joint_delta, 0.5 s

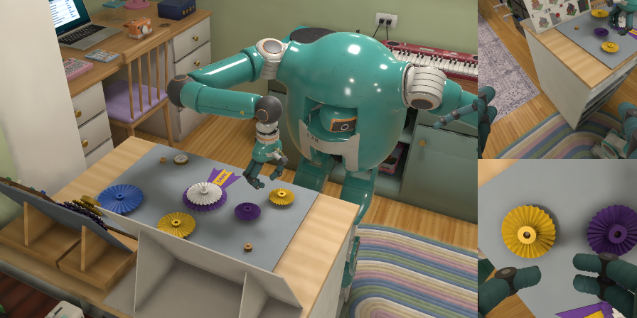R joints 98 53 -61 118 90 -97 114, 417 -87 904, 1 0 -100, 89 -46 0, 30, tips 0 -24 130, 12 23 131, -12 22 131. L joints -14 54 96 141 -53 93 -101, 233 365 1083, 64 -45 -63, -63 -78 -8, 126, tips 0 75 145, 12 -74 147, -12 -74 147. Torso joints 414. Base. Camera 1408 337 1747, -73 -37 -58, -46 89 0

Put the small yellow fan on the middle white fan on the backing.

R504420458494463519568499t500501500i500500500m500500500 L500498497501498500499500 T501 B500500500
